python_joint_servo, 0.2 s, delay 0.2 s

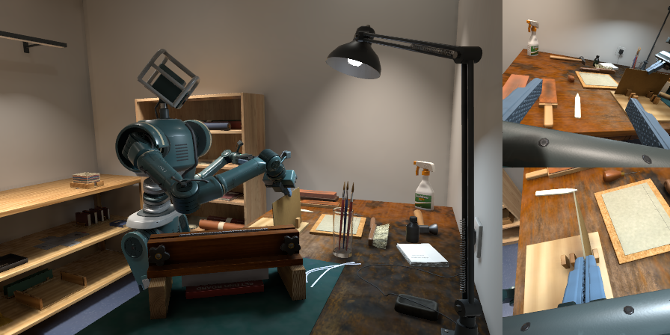R joints 59 30 -53 90 -95 67 -35, 541 -27 164, 17 70 -69, 98 -19 5, 2. L joints -24 17 69 121 112 -78 125, 294 446 218, 90 -43 -7, -43 -90 1, 110. Torso joints 478. Base. Camera 755 -1282 454, -27 95 -15, 96 27 -3
right.servo_j([1.038, 0.523, -0.927, 1.565, -1.657, 1.178, -0.608])
right.gripper.move(0.002)
left.servo_j([-0.423, 0.296, 1.211, 2.115, 1.948, -1.358, 2.187])
left.gripper.move(0.110)
torso.move(0.478)
base.move(0.000, 0.000, 0.000)

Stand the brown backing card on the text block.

right.servo_j([1.151, 0.563, -0.877, 1.614, -1.598, 1.280, -0.507])
right.gripper.move(0.000)
left.servo_j([-0.423, 0.295, 1.212, 2.116, 1.948, -1.358, 2.187])
